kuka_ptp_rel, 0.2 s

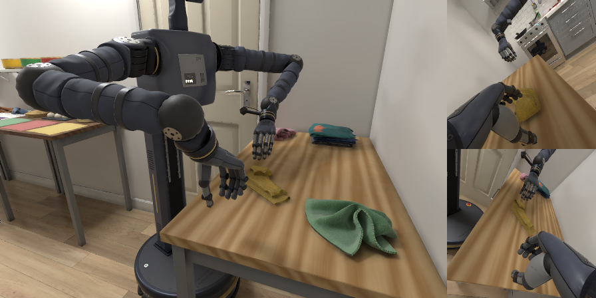R joints 68 60 -77 84 116 -74 -79, 506 -298 898, -1 0 -100, -8 100 0, 34, tips 15 22 124, 21 71 125, 4 72 125, -13 72 122, -28 74 109. L joints 83 54 -124 129 5 -18 64, 371 67 858, 12 -26 -96, -40 87 -29, 82, tips 15 0 125, 21 -96 126, 5 -98 125, -13 -96 122, -27 -92 108. Torso joints 699. Base. Camera 839 -647 1172, -63 71 -32, 75 66 -2

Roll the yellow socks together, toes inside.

R: GRIP(34.6)
L: PTP_REL {A1 2.77, A2 -1.59, A3 -1.61, A4 0.20, A5 2.76, A6 -0.88, A7 -0.07}
L: GRIP(71.4)
L: SET_thumb({thumb_x 0.1, thumb_y -2.8, thumb_z 0.4})
L: SET_index({index_x 0.0, index_y 1.5, index_z 0.0})
L: SET_middle({middle_x -0.6, middle_y 7.0, middle_z 0.0})
L: SET_ring({ring_x 0.0, ring_y 3.1, ring_z 0.0})
L: SET_little({little_x 0.2, little_y 3.0, little_z 1.6})
